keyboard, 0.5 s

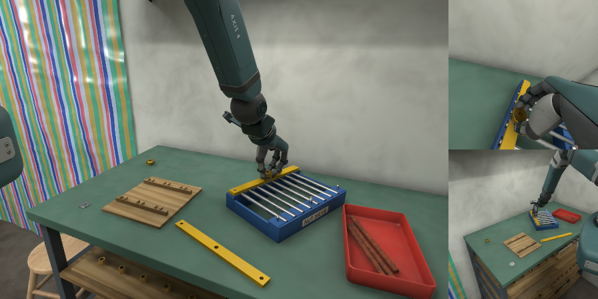R 118 322 677, -11 98 17, 86 1 50, 20, tips 7 28 123, 24 61 125, 7 64 125. Base. Camera 393, 0 36 93, 100 0 0

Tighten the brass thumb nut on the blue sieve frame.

> r2 i3 e4 j2 x6 thumb -15 -35 14 index 3 17 6 middle 0 19 8
